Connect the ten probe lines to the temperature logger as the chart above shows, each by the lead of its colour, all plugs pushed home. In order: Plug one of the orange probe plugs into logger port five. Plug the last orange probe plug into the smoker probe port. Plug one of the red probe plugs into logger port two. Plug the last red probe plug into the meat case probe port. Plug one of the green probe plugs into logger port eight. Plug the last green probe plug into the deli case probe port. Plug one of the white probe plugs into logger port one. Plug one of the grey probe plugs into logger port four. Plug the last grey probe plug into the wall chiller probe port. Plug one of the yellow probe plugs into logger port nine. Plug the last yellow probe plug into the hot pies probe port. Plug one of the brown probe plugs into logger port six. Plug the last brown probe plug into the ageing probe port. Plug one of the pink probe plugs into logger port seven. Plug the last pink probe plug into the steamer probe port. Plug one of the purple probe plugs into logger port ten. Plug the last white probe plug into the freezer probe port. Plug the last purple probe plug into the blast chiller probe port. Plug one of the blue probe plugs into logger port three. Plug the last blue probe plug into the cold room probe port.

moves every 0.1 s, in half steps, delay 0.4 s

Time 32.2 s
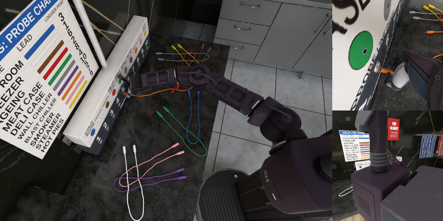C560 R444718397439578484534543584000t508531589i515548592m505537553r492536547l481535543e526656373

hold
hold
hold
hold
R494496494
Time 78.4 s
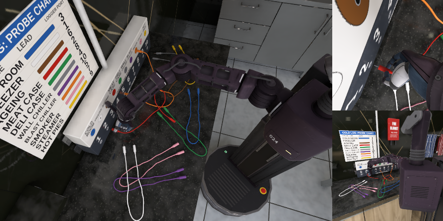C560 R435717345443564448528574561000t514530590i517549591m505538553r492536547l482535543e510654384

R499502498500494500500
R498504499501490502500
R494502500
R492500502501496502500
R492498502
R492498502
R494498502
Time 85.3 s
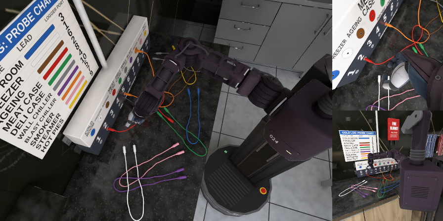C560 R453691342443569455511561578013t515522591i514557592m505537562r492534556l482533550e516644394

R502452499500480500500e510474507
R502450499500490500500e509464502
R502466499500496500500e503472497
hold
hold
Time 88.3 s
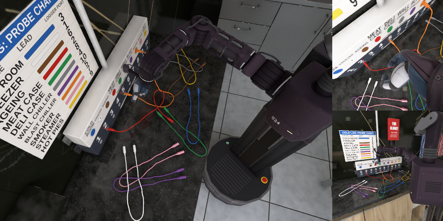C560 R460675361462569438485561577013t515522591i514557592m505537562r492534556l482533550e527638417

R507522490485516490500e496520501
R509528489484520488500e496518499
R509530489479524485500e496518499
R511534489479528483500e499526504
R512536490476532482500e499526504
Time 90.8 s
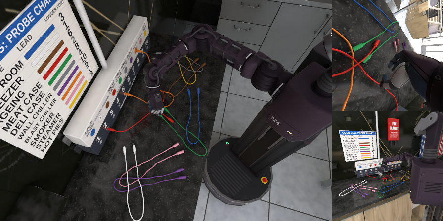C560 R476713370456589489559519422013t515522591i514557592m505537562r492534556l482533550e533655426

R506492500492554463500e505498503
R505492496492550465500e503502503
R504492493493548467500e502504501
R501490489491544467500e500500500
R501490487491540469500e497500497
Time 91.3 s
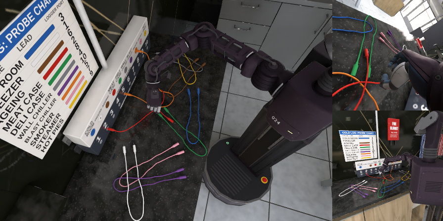C560 R480713374486599497514499401013t515522591i514557592m505537562r492534556l482533550e536654429

R500492485494536471500e489464489
R501494483494534472500e496496495
R499498482494536472500e496506495
R500500484493538469500e497512497
R498488484493532475500e496496495
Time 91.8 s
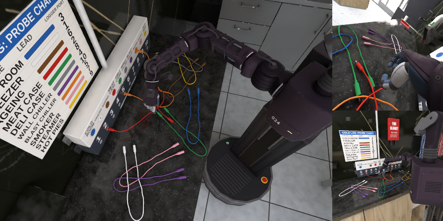C560 R481711372513599490474494404013t515522591i514557592m505537562r492534556l482533550e536655429

R500496485495522481500e496496495
R503498487496516487500e496498495
R501498489497512488500e495498495
R500498492498510492500
Re489460489
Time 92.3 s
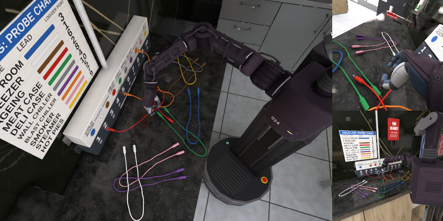C560 R481710368529593480450497413013t515522591i514557592m505537562r492534556l482533550e535654428

Re491460490
R504498499500500500500e491460490
Re491460490
Re491460490
Re491460490
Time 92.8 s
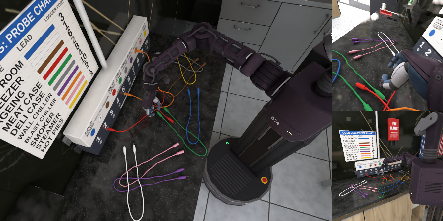C560 R481709366534591476443500418013t515522591i514557592m505537562r492534556l482533550e534653427

hold
hold
R508504498
R512512499
R512514499
R510512499
hold
R504502499
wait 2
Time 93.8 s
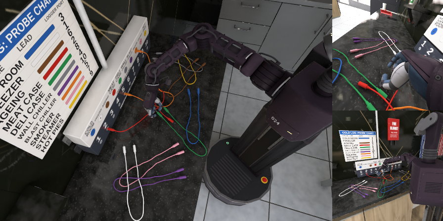C560 R483712366535591475443500418013t515522591i514557592m505537562r492534556l482533550e535655428

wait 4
R504500499499502498500
R504502501
R505502503
R503502503499502498500
R503502503
R504504505498502499500
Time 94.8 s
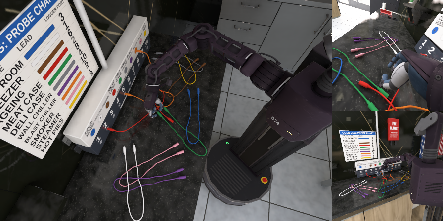C560 R483712366535590475442500418013t515522591i514557592m505537562r492534556l482533550e535655428

R504504507498502499500
R504504507499504498500
R505502509499504498500e505500505
R503502512499504498500e507504509
R504502513499504498500e508504508
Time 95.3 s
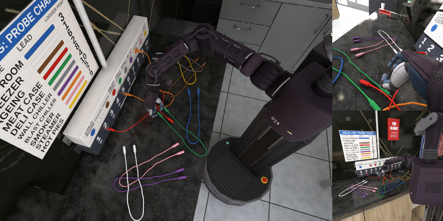C560 R484713367536589473441500419013t515522591i514557592m505537562r492534556l482533550e536656429

R502502516499506498500e509506510
R500498516500506500500e509502510
R501498518500506500500
R500496516502504499500e507500509
R500494516502504499500
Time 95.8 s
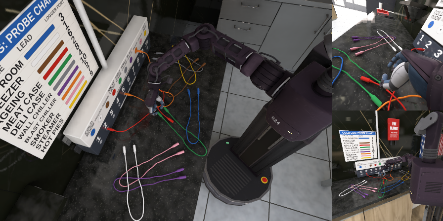C560 R484714370537589471438500421013t515522591i514557592m505537562r492534556l482533550e538657430

R499492517502504499500e504494507
R498490515502504501500
R497490513504502501500
R497488511504502501500
R494488508504502501500
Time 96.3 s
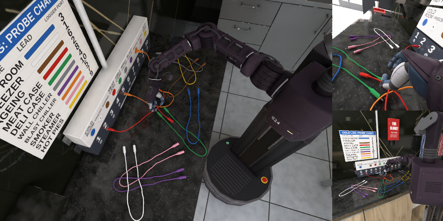C560 R484714375535589470434501424013t515522591i514557592m505537562r492534556l482533550e540658432

R495488505504500501500
R494488502505498503500
R495486497
R495488491504498501500
R496490487504496501500
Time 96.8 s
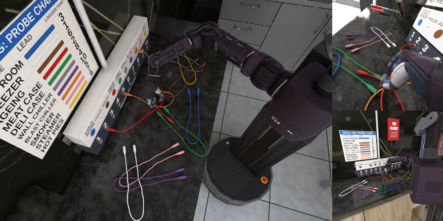C560 R482711379534590472433503426013t515522591i514557592m505537562r492534556l482533550e542657433

R496492485504494501500
R497494482502494501500
R498496480502494499500e467402465
R500496477e467402464
R500508469502492499500e461414459
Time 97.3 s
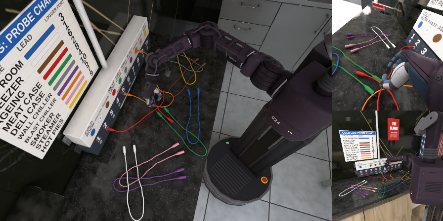C560 R481708378534591476435504424013t515522591i514557592m505537562r492534556l482533550e540656432

R496508449502488499500e451426449
R492490427504482499500
R494492404504478499500
R496502391501474498500
R499512384
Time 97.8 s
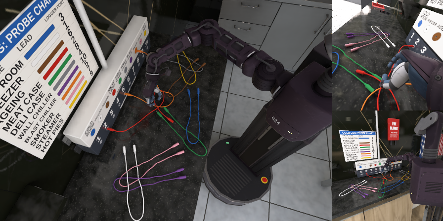C560 R481709380533591476433504425013t515522591i514557592m505537562r492534556l482533550e540654432

R502520387498474494500
R507524400496478493500e443496443
R509522421496484493500e457508458
R507516452e478514479
R504504484498498499500
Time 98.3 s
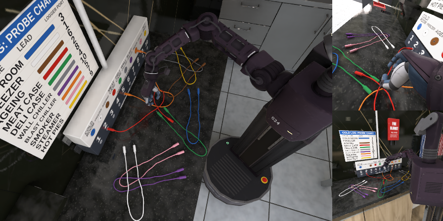C560 R480706377533592479436506423013t515522591i514557592m505537562r492534556l482533550e537644429

hold
R504498501
hold
hold
hold
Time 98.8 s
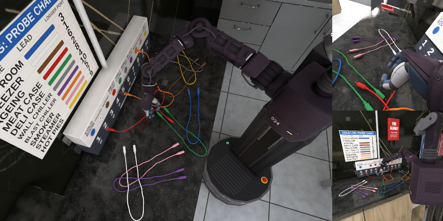C560 R480709365538590481444506418013t515522591i514557592m505537562r492534556l482533550e530644422

R508506498
R512512499
R513514501
R511512501
R508508500
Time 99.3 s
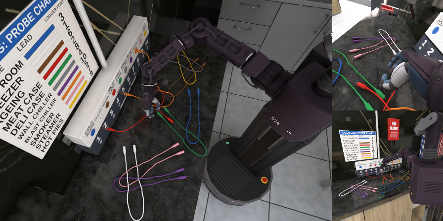C560 R481709365538590481444506418013t515522591i514557592m505537562r492534556l482533550e530644422

hold
hold
hold
hold
R523502502e514502515
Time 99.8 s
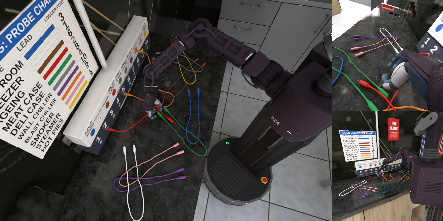C560 R483712365538590481444506418013t515522591i514557592m505537562r492534556l482533550e531645423

R549510503e526498526
R565520503
R568530504
R551542504
R528550503
R511548501
R502540501
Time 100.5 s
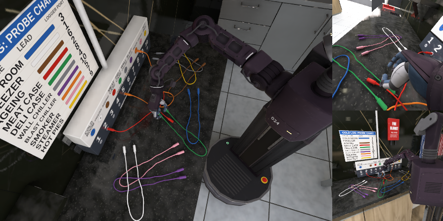C560 R490714366538591480444506418013t515522591i514557592m505537562r492534556l482533550e535644427

R502522499
hold
hold
hold
hold
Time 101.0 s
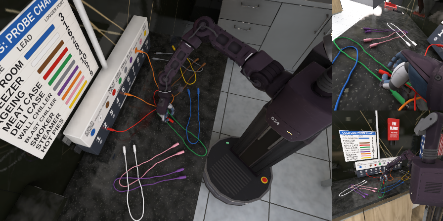C560 R497725367538590481444506418013t515522591i514557592m505537562r492534556l482533550e535647428

hold
hold
R499500498
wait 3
R499504496506502507500
R498508494511504516500
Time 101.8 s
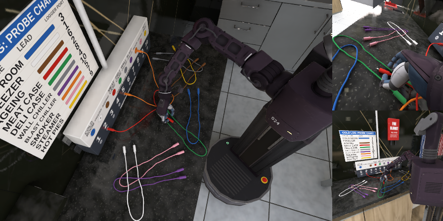C560 R497726367538590481444506418013t515522591i514557592m505537562r492534556l482533550e535649428

R500508494514504519500
R501506498514502519500
R501512498510500512500
R501520498504500505500
R501516498
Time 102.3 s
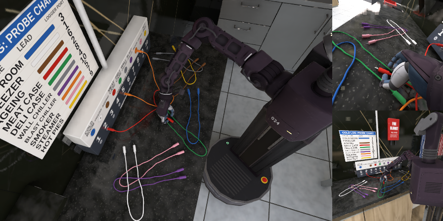C560 R496728367532594484442506419013t515522591i514557592m505537562r492534556l482533550e535647428

hold
R502502499
hold
hold
Rt500504500i500496501
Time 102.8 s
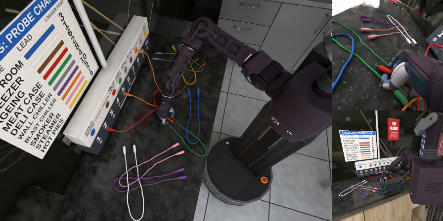C560 R496731366525596489441506420013t515522591i514557591m505537562r492534556l482533550e534645426

hold
Rt500504500i501495500
Ri501495500
Rt500502500i501495500
Rt500497500i500497500
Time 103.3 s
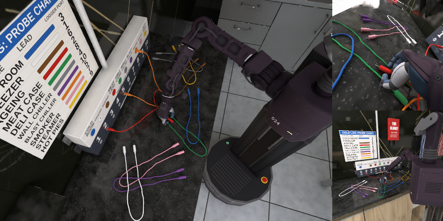C560 R496731366524596489441506420010t515524591i514556592m505537562r492534556l482533550e534645426

Rt500506496i501492496m500500499r500500499l500500499
Rt502516491i503485491m500500497r500500497l500500498
Rt503522487i504482487
Ri504483488m500500497r500500497l501500498
Rm500500497l501501498
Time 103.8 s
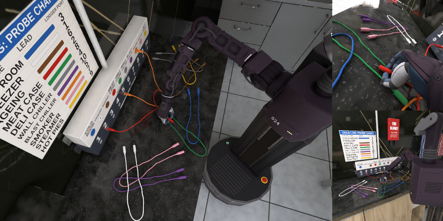C560 R496731367525596489441506420005t515526591i515550591m505537562r492534556l482533550e534645426

Rt503519489i504483489r500500498
Rt502517490i503483490m500500497r500500498l500500498
Rt502516491i503484491r500500498l500500498
Rt502514492i503486492m500500498r500500498
Rt502513494i502487493m500500498r500500498l500500498
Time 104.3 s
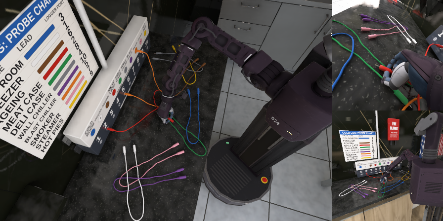C560 R496731367525596489441506420000t515530589i516548590m506537558r492534552l483534547e534645426

Rt502511495i502489494m500500498r500501498l500501498
Rt501510496i502489495
Rt501509496i501491496m500501499
Rt501509496r499501499
R501498498
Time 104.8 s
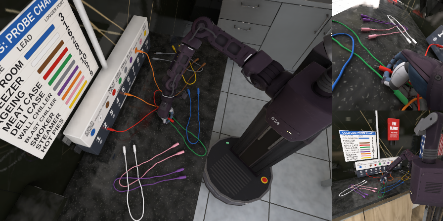C560 R496731367525596489441506420000t514529590i516548591m506537554r492534549l482534544e534645426

R499484498t502514493i503487492r500501500
R498466501r500501500
R497444511502498499500t502514492i503486491
R492428523505496496500
R487422535507490490500
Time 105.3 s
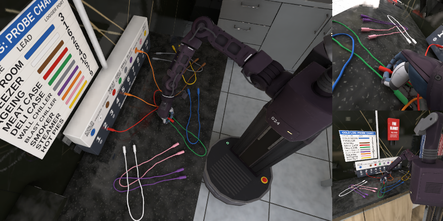C560 R496731367525596489441506420001t514529590i515548592m506538553r491535547l482535543e534645426

R483424544512486482500e511474501
R482432547513486480500e503484497
R481442545512488484500
R485454535509490489500
R489462528
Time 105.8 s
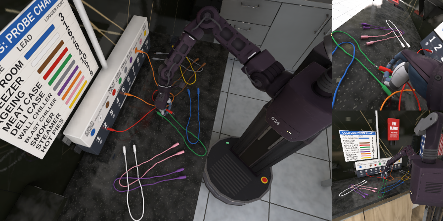C560 R494715372529595494445512417001t514529590i516548592m506538553r492536547l482535543e537634426

R495476518503498497500
hold
hold
hold
R500488492502498501500
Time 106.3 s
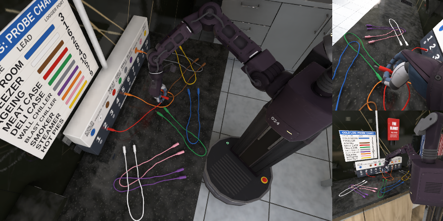C560 R490702382539592504453523415001t514529590i516548592m506538553r492536547l482535543e537630425

R498476486505496503500
R497466480508494506500
R497464480511492509500
R497464480510494507500
R498470484508496506500
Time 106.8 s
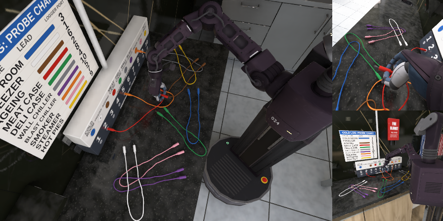C560 R490700382539592505454524414001t514529590i516548592m506538553r492536547l482535543e537629425

R497482490
hold
R501498498
hold
hold
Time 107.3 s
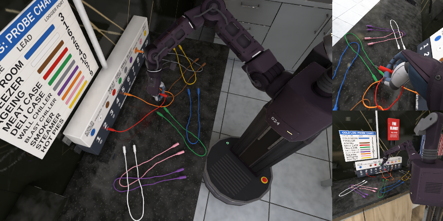C560 R489693378533593514457528414001t514529590i516548592m506538553r492536547l482535543e537621421

hold
R494500485496504499500
R488502472491510496500
R488504472483516492500
R491504482479522491500
R494502487474524491500
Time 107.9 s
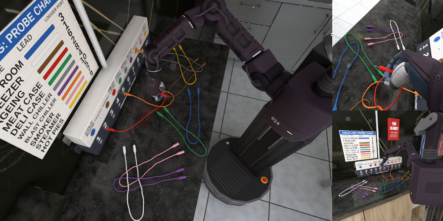C560 R488692378533593514457528414001t514529590i516548592m506538553r492536547l482535543e537621420

R497500488473526491500
R496500487471526492500
R494502487471526494500
R494502487473526493500
R496502485472526495500
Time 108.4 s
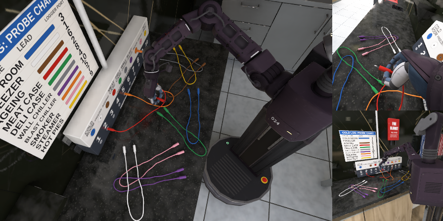C560 R486693372540591492444517419001t514529590i516548592m506538553r492536547l482535543e536626422

R496502485472526495500
R496502485472528497500
R495502483475528499500
R493502481475530501500
R492502479478532502500
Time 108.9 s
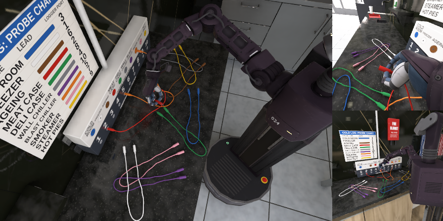C560 R484693368540583460427502431001t514529590i516548592m506538553r492536547l482535543e538634428

R492502479482534503500
R492502477488536501500
R492502477494538500500
R492502477499540498500
R492502477506538498500
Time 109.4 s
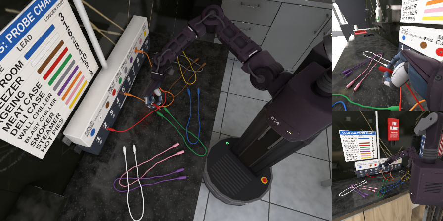C560 R482694363526571435412489454001t514529590i516548592m506538553r492536547l482535543e542638432

R492502477509538495500
R492502477512536492500
R492500479514534490500
R494500479514534490500e471450454
R494500479513530488500e471458456
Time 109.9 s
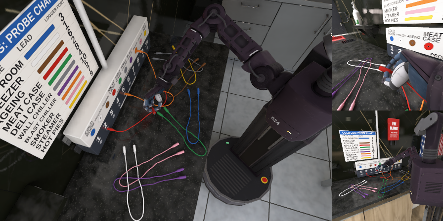C560 R478694358503570429402489485001t514529590i516548592m506538553r492536547l482535543e544637433

R494502479511526489500e472472458
R489502474510518491500e473484462
R488502470507512494500
R491502476503506497500
R497500488
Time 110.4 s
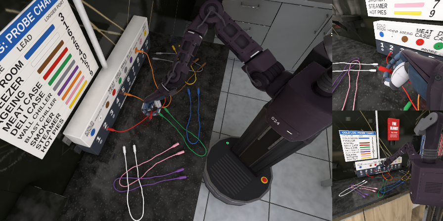C560 R476695353491578438401499513001t514529590i516548592m506538553r492536547l482535543e537626424

hold
hold
hold
hold
B501501499
